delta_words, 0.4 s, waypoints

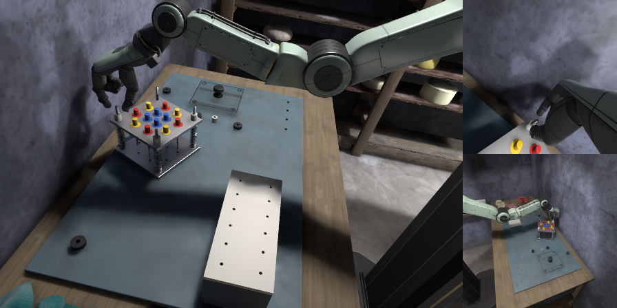R -235 443 660, -6 100 0, -99 -6 9, 13, tips 19 34 149, 20 78 150, 8 53 89, -13 48 80. Base. Camera 1493, 8 66 75, 99 -12 0

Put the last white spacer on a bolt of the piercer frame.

R right 40 up 20 away 30 tipaway 0 close 1t500500500i500500500m500500500r500500500 B500500500
